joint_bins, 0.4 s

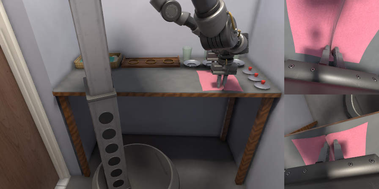R joints 31 -2 -37 48 -48 -67 15, 491 -60 13, 0 0 -100, -91 42 0, 13. L joints 35 -11 -13 31 4 -68 78, 571 101 13, 0 1 -100, -90 43 0, 13. Torso joints 945. Base. Camera -156 -756 511, 25 81 -52, 94 -32 -5

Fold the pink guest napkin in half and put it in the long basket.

128 128 129 129 127 127 129 37 126 128 127 133 129 126 128 35 128 128 128 128
